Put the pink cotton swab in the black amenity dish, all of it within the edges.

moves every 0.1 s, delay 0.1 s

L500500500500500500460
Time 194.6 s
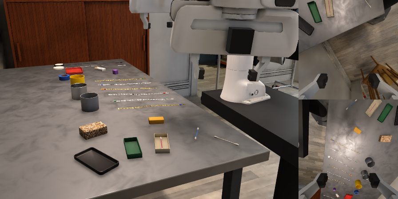C521 R506525471500600497420498440080e601446542 L531537364495600505600505498080e646446376

L498502503500500502460
L494504508500500505460
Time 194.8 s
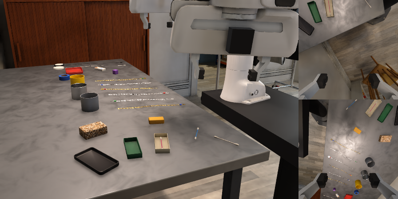C521 R506525471500600497420498440080e601446542 L531537364495600505600505498080e646446376

L487510518501500509500
L479516528503499513460
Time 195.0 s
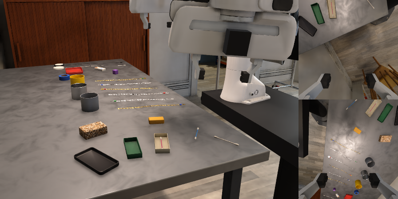C521 R506525471500600497420498440080e601446542 L529538366490599505599510499057e646446376

L475521535505499512461
L473524538508499508500
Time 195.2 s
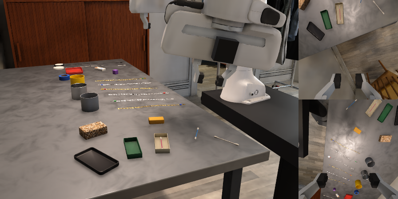C521 R506525471500600497420498440080e601446542 L524542373480598508598520500018e644447376

L473527539511500502500
L474529538512501498500
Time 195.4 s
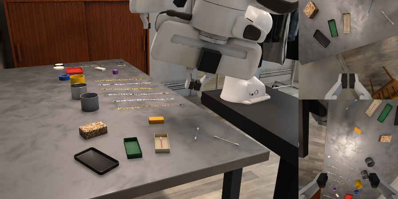C521 R506525471500600497420498440080e601446542 L519548382477596514597523502004e638448377

L476530535513501494500
L479532533513502492500
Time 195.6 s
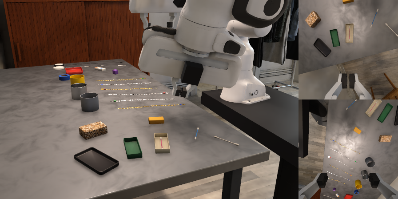C521 R506525471499600497420498440080e601446542 L513554390480595523598520503004e629450377

L482535530512502490500
L486539527512502489500
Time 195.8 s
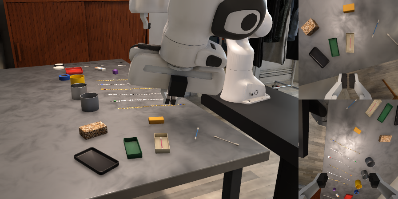C521 R506525471499600497420498440080e601446542 L509561397487594532599513503004e620454377

L491536520509501491500
L496527511506501495500
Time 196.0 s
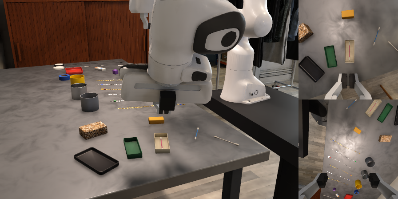C521 R506525471499600497420498440080e601446542 L506570402496592540600504502004e611460376

L499513506503501498500
L499505501501500499500
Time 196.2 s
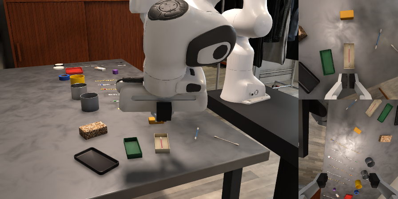C521 R506525471499600497420498440080e601446542 L505575404499590543600501501004e605464376

hold
L500500500
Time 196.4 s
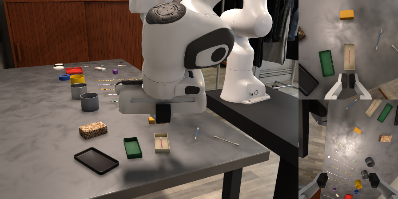C521 R506525471500600497420498440080e601446542 L505575405499590543600500502004e604464375

hold
L501506507
L501515516
